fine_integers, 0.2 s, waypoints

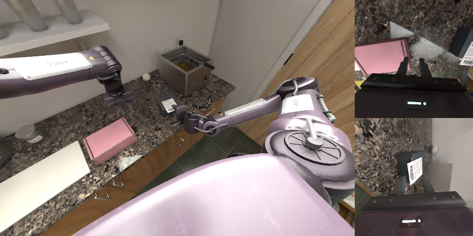R 514 -220 104, 86 -3 -50, 50 -1 86, 42. L 581 20 162, 0 0 -100, 0 -100 0, 30. Base. Camera 121 -36 630, 52 -26 -81, -45 -89 0
51446,-21951,10427,16054,15601,8949,4212,58120,1979,16154,-31407,42,51,2963,0,0,0

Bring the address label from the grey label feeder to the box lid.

53504,-21874,9427,16039,15661,8898,212,58230,2143,16139,-31414,41,59,2963,-9,23,-4
